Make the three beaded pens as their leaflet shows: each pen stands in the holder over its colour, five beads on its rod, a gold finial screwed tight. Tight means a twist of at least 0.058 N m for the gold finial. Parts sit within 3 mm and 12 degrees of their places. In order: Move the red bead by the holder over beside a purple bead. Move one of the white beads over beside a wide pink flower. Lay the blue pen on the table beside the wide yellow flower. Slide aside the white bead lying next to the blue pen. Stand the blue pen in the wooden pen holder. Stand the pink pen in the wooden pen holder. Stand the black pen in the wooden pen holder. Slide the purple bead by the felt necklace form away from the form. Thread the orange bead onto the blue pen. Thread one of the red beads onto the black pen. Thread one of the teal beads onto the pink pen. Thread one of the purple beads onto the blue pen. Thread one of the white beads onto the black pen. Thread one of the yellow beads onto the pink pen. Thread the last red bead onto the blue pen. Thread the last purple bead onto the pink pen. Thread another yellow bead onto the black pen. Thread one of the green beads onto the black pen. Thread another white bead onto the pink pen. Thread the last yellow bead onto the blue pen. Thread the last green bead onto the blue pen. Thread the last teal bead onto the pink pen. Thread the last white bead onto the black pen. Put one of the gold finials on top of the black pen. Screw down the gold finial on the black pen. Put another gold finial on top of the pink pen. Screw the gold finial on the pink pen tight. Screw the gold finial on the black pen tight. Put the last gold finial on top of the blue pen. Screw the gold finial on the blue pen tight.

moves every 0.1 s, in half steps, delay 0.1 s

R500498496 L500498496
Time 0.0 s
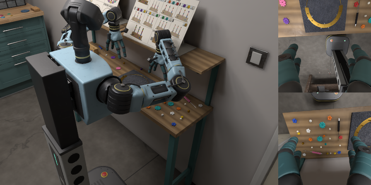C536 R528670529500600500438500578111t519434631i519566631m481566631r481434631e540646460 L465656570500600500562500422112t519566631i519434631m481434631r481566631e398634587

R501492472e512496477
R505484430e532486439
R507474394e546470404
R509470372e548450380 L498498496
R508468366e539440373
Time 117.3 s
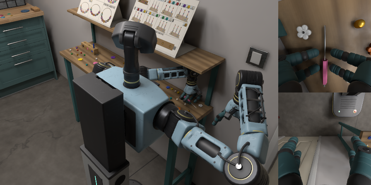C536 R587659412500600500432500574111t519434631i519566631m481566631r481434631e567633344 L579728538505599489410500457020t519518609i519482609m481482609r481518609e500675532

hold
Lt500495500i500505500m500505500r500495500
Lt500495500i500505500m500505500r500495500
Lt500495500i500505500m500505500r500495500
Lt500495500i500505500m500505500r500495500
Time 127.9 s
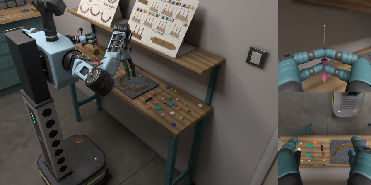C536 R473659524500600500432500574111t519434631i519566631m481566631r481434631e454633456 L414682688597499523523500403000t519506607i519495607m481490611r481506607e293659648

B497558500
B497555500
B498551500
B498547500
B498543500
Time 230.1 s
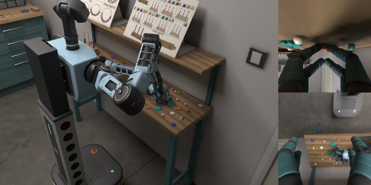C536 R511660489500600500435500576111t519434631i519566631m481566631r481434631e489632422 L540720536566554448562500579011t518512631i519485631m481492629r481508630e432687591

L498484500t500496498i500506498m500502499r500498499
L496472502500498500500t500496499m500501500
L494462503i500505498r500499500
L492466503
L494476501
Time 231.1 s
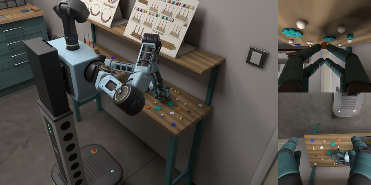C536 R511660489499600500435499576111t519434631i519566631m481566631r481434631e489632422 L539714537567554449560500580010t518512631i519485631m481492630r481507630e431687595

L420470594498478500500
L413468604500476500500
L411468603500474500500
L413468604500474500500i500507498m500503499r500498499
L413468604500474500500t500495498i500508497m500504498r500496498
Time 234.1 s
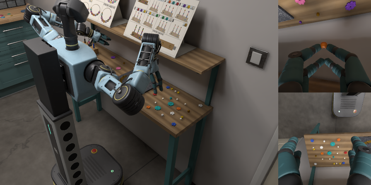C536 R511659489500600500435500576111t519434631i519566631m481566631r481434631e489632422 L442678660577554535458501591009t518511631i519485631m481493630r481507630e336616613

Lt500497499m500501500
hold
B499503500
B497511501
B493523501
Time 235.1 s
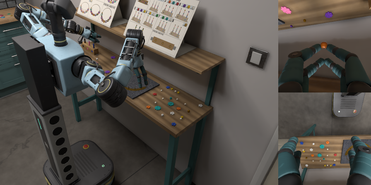C536 R487659505500600500434500575111t519434631i519566631m481566631r481434631e466632437 L416678675576554536457500590010t519511631i519486631m481493630r481507629e311616627

B481561504
B482559504
B483554503
B486546503
B489537503
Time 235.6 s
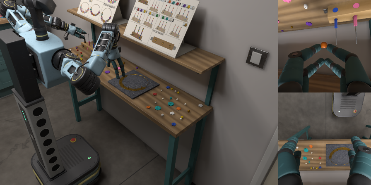C536 R460659523500600500433500574111t519434631i519566631m481566631r481434631e441632454 L387679692576554537456501590010t519511631i519486631m481493630r481507629e283616642

B492525502
B496513500
hold
hold
hold
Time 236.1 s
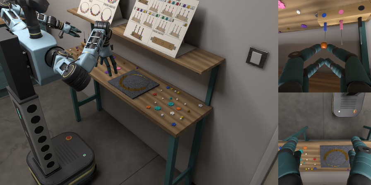C536 R455659526500600500433500574111t519434631i519566631m481566631r481434631e434632458 L381678695576554537456500590010t519511631i519486631m481493630r481507629e277616646

hold
hold
hold
hold
hold
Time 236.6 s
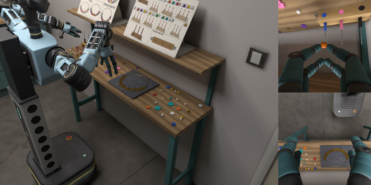C536 R455659527500600500433500574111t519434631i519566631m481566631r481434631e435632458 L381678695576554537456500590010t519511631i519486631m481493630r481507629e277616645

L528500523
L555500548e549514555
L577500570500500502500e573512572
L584500579e588500567
L584498579e605484557
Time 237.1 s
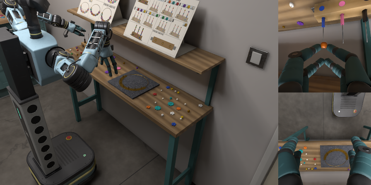C536 R455659527500600500433500574111t519434631i519566631m481566631r481434631e435632458 L392679705575555537456500590010t519511631i519486631m481493630r481507629e287616655

L581498573t500496499i501507498m500502499r500497500e618466542
L561496549i501508497m500503498r500497499e592470525
L536496524t500495498i501509497m500504498r500496498e553486513
Lt500494498i501509497m500505498r500495498e517500506
Li501508497m500504499
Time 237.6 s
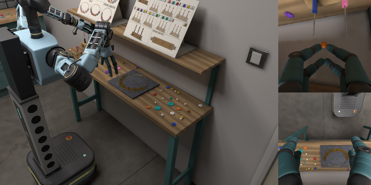C536 R455660527500600500433500574111t519434631i519566631m481566631r481434631e435632458 L403679714575555537456500590009t519511631i519486631m481493629r481506629e303611660

Lt500496499i501506498m500502500r500498500
Lt500497499i501505498m500501500r500499500
L512510485498498500500i501505498
L508506485500484500500i501505498e439614530
L501502486500468498500i501506498e443622530
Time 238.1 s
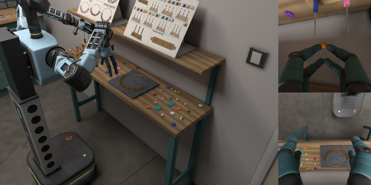C536 R455659526500600500433500574111t519434631i519566631m481566631r481434631e435632458 L404680713575555537456500590009t519511631i519486631m481493630r481507630e303613661

L495494493502456496500i501505498r500499499e470582519
L499494490502450496500i501505499
L510498481502450496500i501505499m500501500e535508516
L514500477502454498500i501505499e540514520
L510500483502468498500i501505498m500501499e530520517
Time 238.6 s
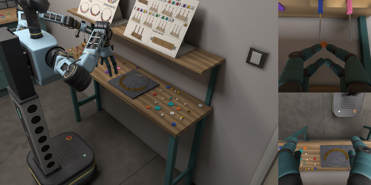C536 R455659526500600500433500574111t519434631i519566631m481566631r481434631e435632458 L405680710559555560428500570009t519511631i519486632m481493630r481507630e300629667

Le515514510
Li501505498r500499500
Li501505499
Li501505498m500502499r500498499
Li501505498r500498499
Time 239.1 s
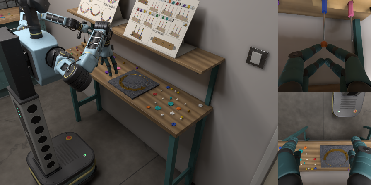C536 R455659527500600500433500574111t519434631i519566631m481566631r481434631e435632458 L405680710554554564423500564009t519511631i519486631m481493630r481507630e302631668

Li501506498
Li501505498
L476504498500510500500i501505498
L444510494498522502500i501505498
L421526490498536502500i501505499
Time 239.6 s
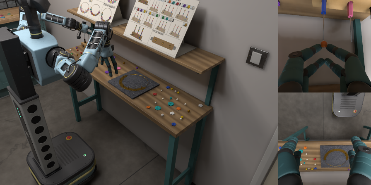C536 R455660526499600500433499574111t519434631i519566631m481566631r481434631e435632458 L403681709557554562426500568009t519511631i519486631m481493630r481507630e297633667

L413542487498542500500i502505499
L417560487500546500500i502505499
L423572488500548498500i502505498
L425578490500546498500i502505498
L425578490500546498500i502505498e448576434
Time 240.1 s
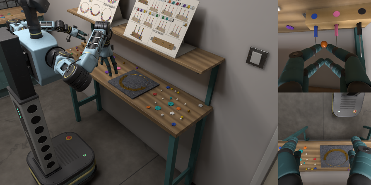C536 R455659527500600500433500574111t519434631i519566631m481566631r481434631e435632458 L388691707571556542448501586008t519511631i519486631m481493630r481507630e279652657

L423578490502546500500t500497499i500505498e462562442
L423576490502546498500t500502501i500500501m500497502r500504502
L504494498500496500500e500496502
Lm500497501r500503501
hold
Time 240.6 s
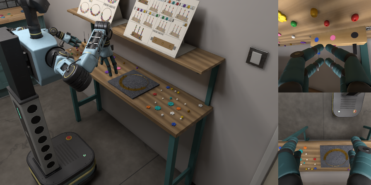C536 R454659527500600500433500574111t519434631i519566631m481566631r481434631e435632458 L376703706578556526468501595004t519510631i519490631m481491631r481509631e271665646

hold
hold
L498496500
hold
hold
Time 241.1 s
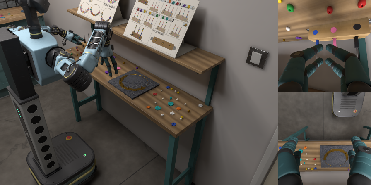C536 R455659527500600500433500574111t519434631i519566631m481566631r481434631e435632458 L380699706577556532461501592005t519510631i519489631m481489631r481510631e273661649

hold
hold
hold
hold
L492494499525510513500t500504500i500497500m500497500r500504500
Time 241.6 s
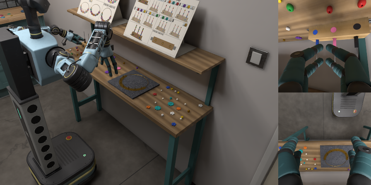C536 R455659527500600500433500574111t519434631i519566631m481566631r481434631e435632458 L380699706577556532461501592005t519510631i519489631m481489631r481510631e273661649

L486490501551520527500t500512500i500489500m500489500r500512500
L480486502570526539500i500489500m500489500e491514485
L478486504576528546500e493518485
L475488506573530550500e495510489
L475490508571530554500e499508494
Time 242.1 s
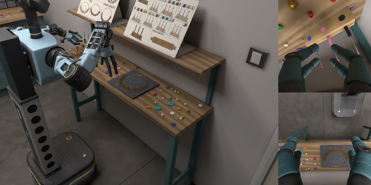C536 R455659527500600500433500574111t519434631i519566631m481566631r481434631e435632458 L377697707570557543479459589027t519522631i519479631m481479631r481521631e272662647

L475494508569530557500e498504496
L473492509566530559500
L473494509562532563500
L471494511558532566500e502496504
L471494513555532568500e503494506
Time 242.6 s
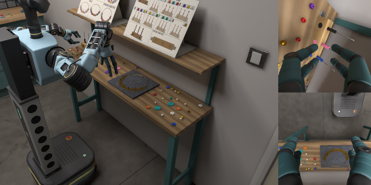C536 R455659527500600500433500574111t519434631i519566631m481566631r481434631e435632458 L372696709556560557523423559028t519522631i519478631m481478631r481522631e271663646

L468496515553532570500e504500504
L468494515549534571500e503496506
L466494517545534575500e503494508
L464492518540534577500e505492511
L462492518536534578500e503486510
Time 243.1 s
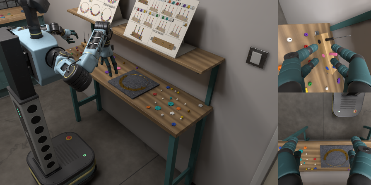C536 R455659527500600500433500574111t519434631i519566631m481566631r481434631e435632458 L364695713538562568575436516028t519522631i519478631m481478631r481522631e272662648

L460490518532536578500
L460490520530536579500e507486511
L460486520526536581500e507484513
L462486520520534578500e509482515
L473488513514524556500
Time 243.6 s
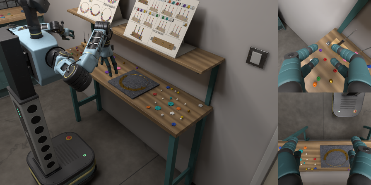C536 R455659527500600500433500574111t519434631i519566631m481566631r481434631e435632458 L356693717522564573597481487028t519522631i519478631m481478631r481522631e273660649

L485492507507514531500
hold
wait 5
L500500498
hold
hold
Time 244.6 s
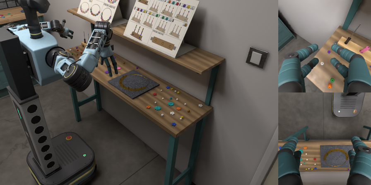C536 R455659527500600500433500574111t519434631i519566631m481566631r481434631e435632458 L354692718516565575598500478028t519522631i519478631m481478631r481522631e273658651

hold
B501497500
B504489500
B507476500
B511464500
B514454499
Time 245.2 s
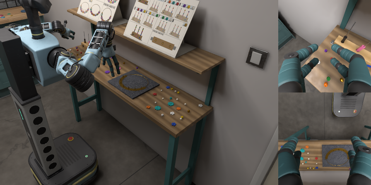C536 R460659524500600500433500574111t519434631i519566631m481566631r481434631e439632456 L359693715517565574598500478028t519522631i519478631m481478631r481522631e278658648

B517446499
B518441500
B519439500
B519439500
B518443499
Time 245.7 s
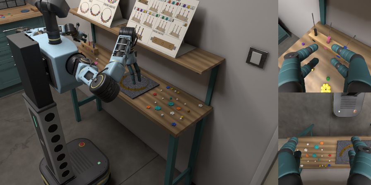C536 R491659505500600500433500574111t519434631i519566631m481566631r481434631e471632437 L391692697516565574598500478028t519522631i519478631m481478631r481522631e310658630

B516449499
B513457500
B510468500
B506480500
hold
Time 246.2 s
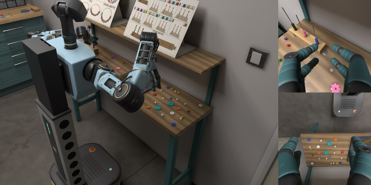C536 R510660493499600500433499574111t519434631i519566631m481566631r481434631e489632426 L410692686516564575598501478028t519522631i519478631m481478631r481522631e328658619

hold
hold
hold
hold
hold
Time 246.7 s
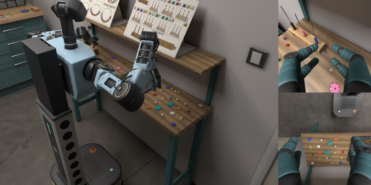C536 R509659494500600500433500574111t519434631i519566631m481566631r481434631e489632426 L409692686517565574598500478028t519522631i519478631m481478631r481522631e328658619

hold
hold
L502500502
L518500516
L537500530
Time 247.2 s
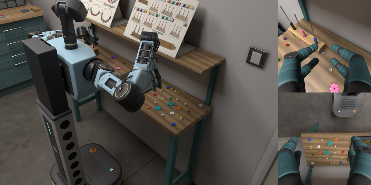C536 R510659494500600500433500574111t519434631i519566631m481566631r481434631e489632426 L410692686517565574598500478028t519522631i519478631m481478631r481522631e329658619

L552500544
L554500544
L541498532
L522496516502502498500
hold
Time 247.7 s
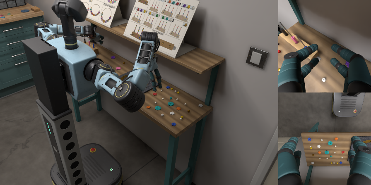C536 R510659494500600500433500574111t519434631i519566631m481566631r481434631e489632426 L419693694516565575598501478028t519522631i519478631m481478631r481522631e338646629

hold
hold
hold
L476508498492484475500
L454516495485468448500
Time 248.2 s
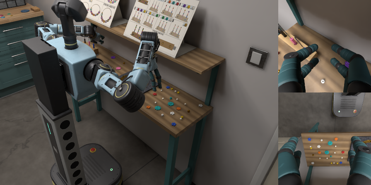C536 R510659494500600500433500574111t519434631i519566631m481566631r481434631e489632426 L419693695517564575597500478028t519522631i519478631m481478631r481522631e338646628

L436520495477456429500
L428522495474452423500e441586428
L428520497472450423500
L428520497470448423500
L428516499468448424500
